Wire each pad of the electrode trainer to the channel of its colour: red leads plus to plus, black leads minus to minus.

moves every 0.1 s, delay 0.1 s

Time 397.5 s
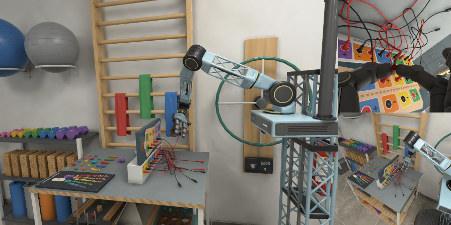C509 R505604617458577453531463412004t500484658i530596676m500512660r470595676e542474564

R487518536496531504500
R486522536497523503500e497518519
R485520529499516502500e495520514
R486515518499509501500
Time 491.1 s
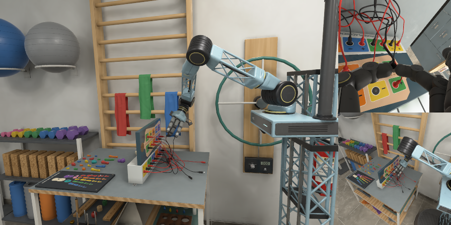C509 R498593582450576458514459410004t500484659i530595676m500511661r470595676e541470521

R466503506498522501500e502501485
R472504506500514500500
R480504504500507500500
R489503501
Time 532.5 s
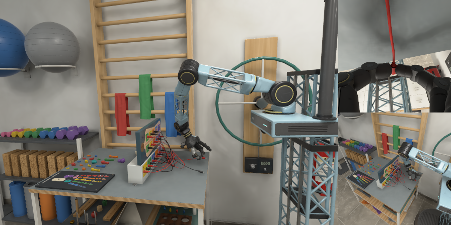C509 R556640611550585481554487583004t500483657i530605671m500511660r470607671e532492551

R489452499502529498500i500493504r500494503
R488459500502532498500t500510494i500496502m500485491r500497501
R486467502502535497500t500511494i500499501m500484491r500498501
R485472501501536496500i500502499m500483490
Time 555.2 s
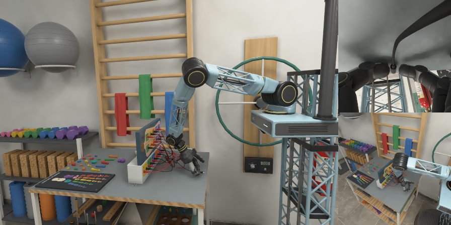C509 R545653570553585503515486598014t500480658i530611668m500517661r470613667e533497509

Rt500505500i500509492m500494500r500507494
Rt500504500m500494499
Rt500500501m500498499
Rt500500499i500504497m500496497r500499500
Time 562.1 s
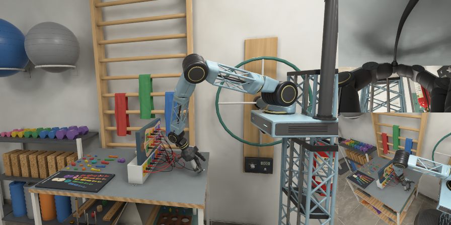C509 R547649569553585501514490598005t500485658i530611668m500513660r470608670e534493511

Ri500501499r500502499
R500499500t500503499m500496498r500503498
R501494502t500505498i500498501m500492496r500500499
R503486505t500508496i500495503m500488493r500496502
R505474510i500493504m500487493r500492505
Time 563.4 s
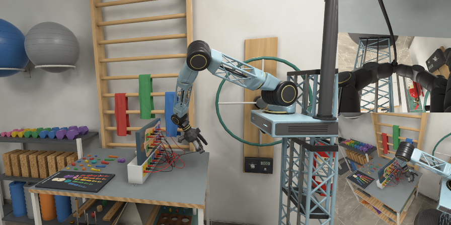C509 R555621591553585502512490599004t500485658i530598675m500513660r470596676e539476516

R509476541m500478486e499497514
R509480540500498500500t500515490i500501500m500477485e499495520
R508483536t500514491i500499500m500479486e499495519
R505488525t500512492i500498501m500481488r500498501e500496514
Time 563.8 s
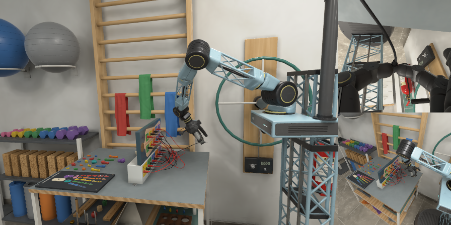C509 R558612607553585503509490599004t500485658i530598675m500513660r470597675e539474523

R503492515501499499500t500509494i500496502m500486492r500496502e501496508
R502496507r500497502e500499502
hold
Ri500499500
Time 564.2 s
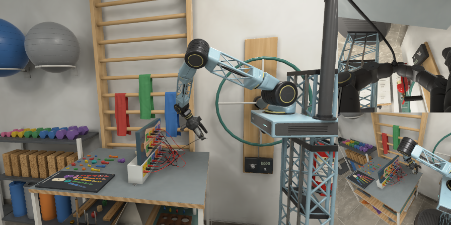C509 R560609613554584504508490599004t500485658i530595676m500512660r470595676e539473526

hold
hold
R497499499501504501500
R494497497501510502500
R489494495502520504500
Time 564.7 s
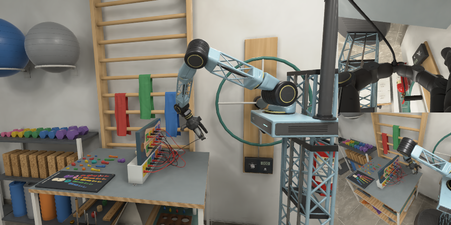C509 R559609613554584504509489599004t500485658i530594677m500513660r470594677e539474525

R485492493503528505500
R481490492505534505500t500510494i500501500m500485491
R480490491505536504500t500512493m500482490
R480490491505536503500t500513491m500480487
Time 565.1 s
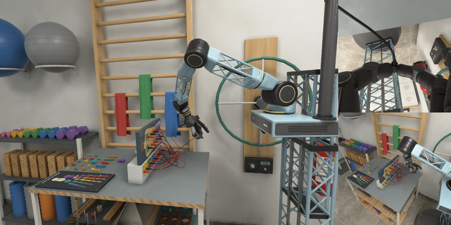C509 R552606609547588489549485586004t500485658i530594676m500512660r470594677e539473529

R481491492505536502500t500515490m500477485e499502505
R482491494505536501500t500516489m500475483e498504505
R482491497504537500500t500518488m500473481e497505508
R482491499503537499500
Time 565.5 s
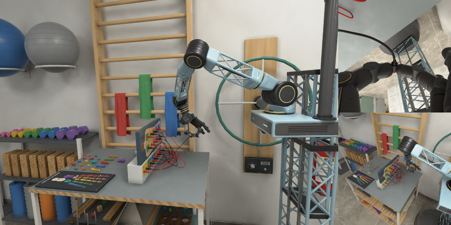C509 R545602606537590476581481556004t500485659i530595676m500512661r470594677e539474530

R482492501503537499500
R482492500502537498500
R482492499502537498500
R482492500501537497500e499502506
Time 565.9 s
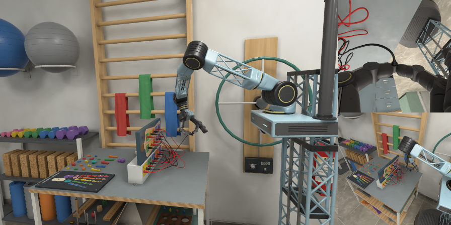C509 R537599606522591464597477501004t500485659i530595676m500512661r470594677e538475534

R482492501501536497500e499502505
R481492505499537498500e499502510
R481493510497537499500
R480493515495538500500
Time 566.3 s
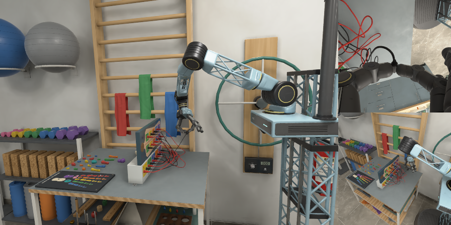C509 R528595607505590457584473453004t500485659i530595676m500512661r470594677e538475538

R478493518495538501500
R478493520495538502500
R478494520495538503500e503496517
R477494521495538505500
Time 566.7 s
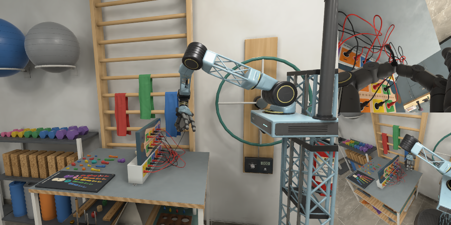C509 R519593614481587455550469419004t500485659i530595676m500512661r470594677e539474546

R475495524496537505500
R472498530496534506500
R468502536497531506500
R465506535499525506500e497510513
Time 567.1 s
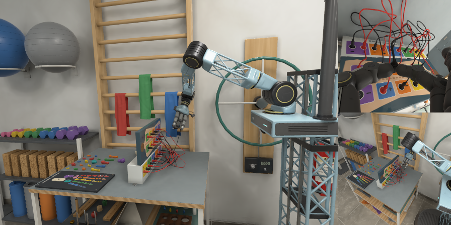C509 R508591625455583466507465407004t500486659i530595676m500512661r470594677e540473552

R465508528500517505500e495513509
R472507518501510503500e495512506
R481505511501505502500
R490503505
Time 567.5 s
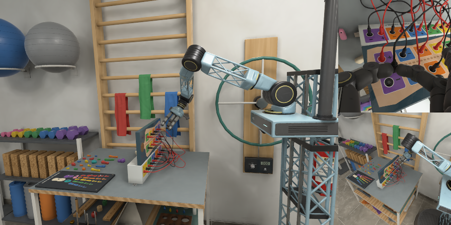C509 R495594635445580476488464408004t500486659i530595676m500512661r470594677e538477554

Rt500517488i500499500m500475483
Rt500514490i500497501m500480487r500497501
Rt500510493i500495502m500485491r500495502
Rt500509494i500498501m500487493r500497501
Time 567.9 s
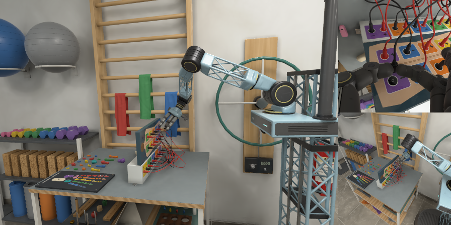C509 R493594636444580477488464407004t500485659i530593677m500512661r470593677e538478555

R498497502502498500500r500501500
R495492506505494500500i500502499
R492491508505493500500
R491495506503495500500
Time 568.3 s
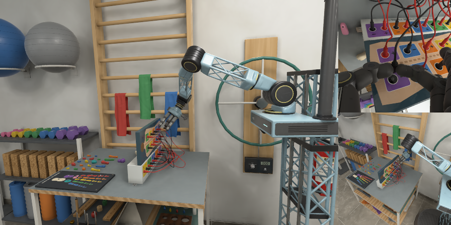C509 R493593637445580477491467406004t500486659i530592678m500513661r470593677e538477554

R491499503i500502499r500501499
R493500501
R496500500
hold
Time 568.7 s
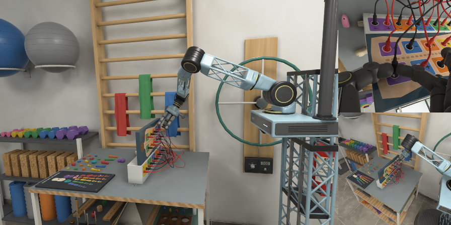C509 R489592639446581477495470405004t500486659i530594677m500513661r470593677e538478555

R500501500
hold
hold
R500502499
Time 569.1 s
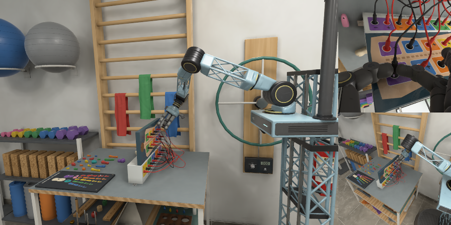C509 R489592639446581477495470405004t500486659i530594676m500513661r470594676e538479555

R500504498
R500505498
R499504498
hold
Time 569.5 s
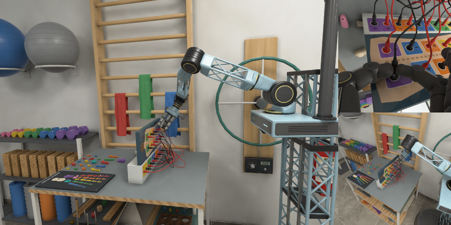C509 R489594638446581477495470405004t500486659i530594676m500513661r470594676e537479555

R499501500
hold
hold
hold
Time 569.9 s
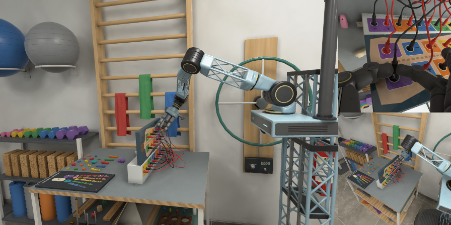C509 R488594638446581477495470405004t500486659i530594676m500513661r470594676e537480555

hold
R499500500
R497500500
R496500499
R497500499
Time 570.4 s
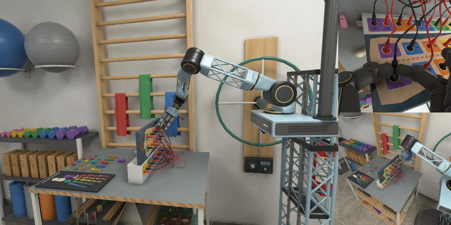C509 R488594638446581477495470405004t500486659i530594676m500513661r470594676e537480555

hold
hold
hold
R499499501
R500498501
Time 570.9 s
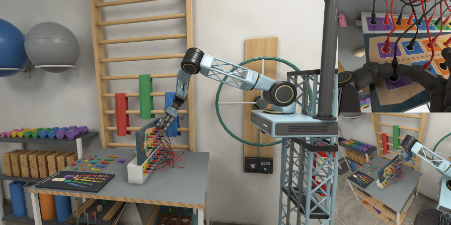C509 R487594638446581477495470405004t500486659i530594676m500513661r470594676e537480555

R500497501
R501496501
R500496501
R500497501
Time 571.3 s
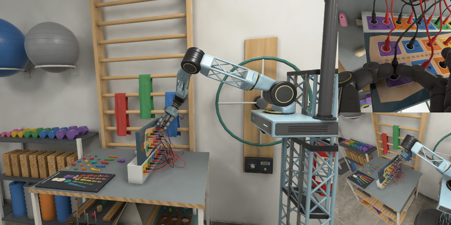C509 R487593638446581477495470405004t500486658i530594676m500513661r470594676e537479555

R500497501
Rm500486491
hold
hold
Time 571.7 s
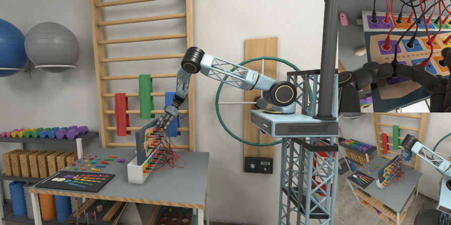C509 R487592639446581477495470405004t500486658i530594676m500513661r470594676e538479555

R499500501
R498499501500500501500
hold
R499500500500499501500t500510494m500483490
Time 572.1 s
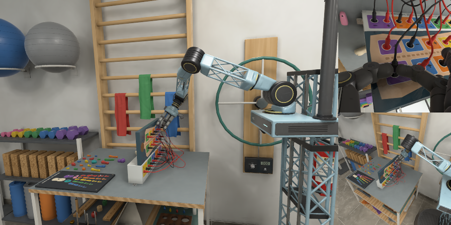C509 R487592639445580477495469405004t500486658i530594676m500513661r470594676e538479555

R499500498500498501500t500512492m500481487
R498499497501497501500t500514491m500478486
R498499496501497501500t500512492m500481488
R498499496t500514491m500478485
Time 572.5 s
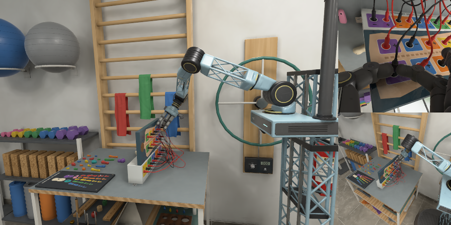C509 R487592638445580476499470405004t500486658i530594676m500513661r470594676e538479556

R497499497500498500500t500515490m500476483
R496499498t500516490m500473480
R495500499t500516490m500471478
R495501499m500470477
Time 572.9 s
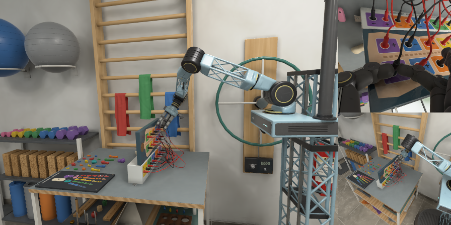C509 R486592638445580475500470404003t500488656i530594676m500514663r470594676e538479556

R496500500t500513493m500469476
R496500500
hold
Rt500512495m500472478
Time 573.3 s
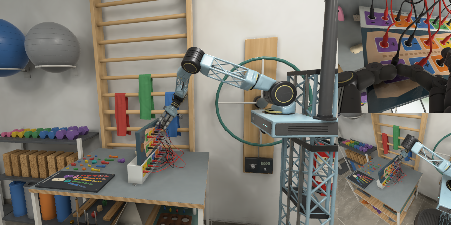C509 R485592638445580475501470404000t500491654i530594676m500508660r470594676e537479556

Rt500513494m500475481
hold
hold
Rt500513493m500474480
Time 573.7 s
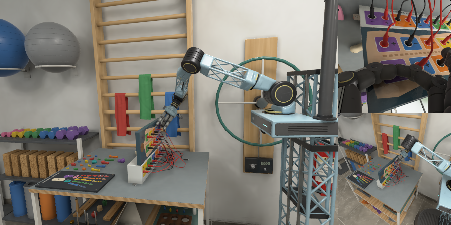C509 R485592638445580475501470405000t500492654i530594676m500509660r470595676e537479556

hold
Rm500474480
Rt500509495i500492503m500479485r500492503
Rt500505497i500491503m500485489r500491503
Rt500503498i500493503m500488491r500494503
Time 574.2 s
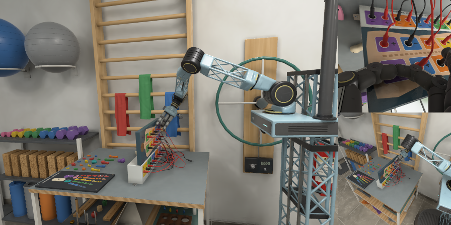C509 R485592638445580475501470405000t500492654i530593677m500509661r470594676e537479556

Rt500498500i500507497m500494494r500502499
Rt500490502i500523489m500505498r500515494
Rt500485503i500532482m500512500r500522488
Rt500486503i500522488m500513501r500527482
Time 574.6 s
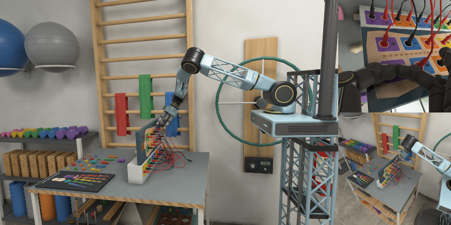C509 R485592638445580475501470405000t500490654i530595676m500509660r470596676e537479556

Rt500491502i500516489m500509501
Rt500496501i500510492r500513490
Rt500499501m500500499
R501499500t500501501m500499500
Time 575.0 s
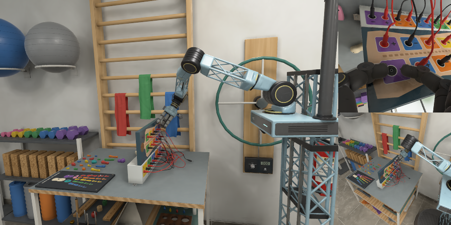C509 R485592638445580475500470405020t500477657i530620661m500521660r470622659e537479556

R506495498t500502500i500502498m500499499r500499500
R514490496t500506498i500498501m500494497r500496503e503492493
R527486490t500501500i500501499m500499500r500500499e506484487
R539485485501501499500t500502499i500501499m500495498r500499501e508478482
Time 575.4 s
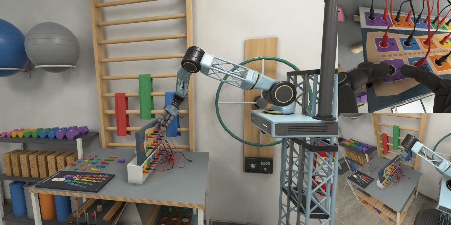C509 R488589637445580475500471404015t500480657i530621660m500518658r470622658e539476553

R548490482503501498500t500499501i500505496m500501502r500503498e509477478
R552500481504501496500t500501500i500503497m500497500r500500501e507483477
R548517483505502495500t500505498i500499501m500492497r500494505e501495479
R540530485505502495500t500500501i500502498m500501501r500499500e495507484
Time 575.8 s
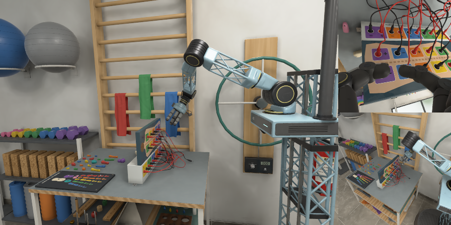C509 R505587631446582479498474403014t500480657i530623659m500517659r470625657e541470547

R533544489505502495500t500499501r500501498e489521490
R527552491504501495500r500505496e485530496
R524557492504501495500e484535499
R523558492504502496500i500503497e484538500
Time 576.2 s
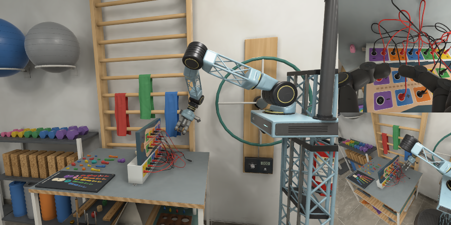C509 R520605625452587486494481402014t500480658i530622659m500517660r470625656e536479542

R523558492504502496500e485540499
R523556492504502496500e486541498
R520551493503502497500e488540499
R518544493503501497500
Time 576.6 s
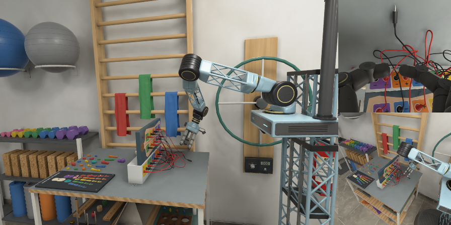C509 R528625623456589492491486401014t500480658i530622659m500518660r470625657e531492542

R513532495502501498500
R508520497
R504509499
hold
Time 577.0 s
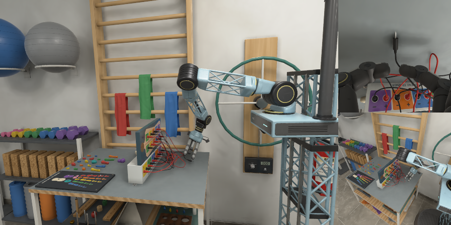C509 R534640621458590495489489401015t500480658i530622659m500518660r470625657e528503543

hold
hold
hold
R501504498501500502500
R503509496501499505500
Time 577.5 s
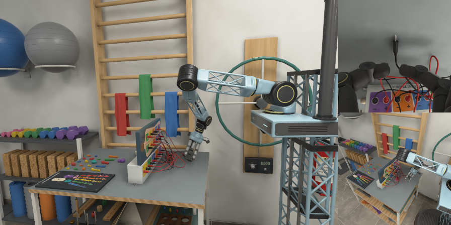C509 R534640621458590495489489401015t500480658i530622659m500518660r470625657e528504543

R505517494501499507500
R505521495501499507500
R504523497
R501521498e498522505
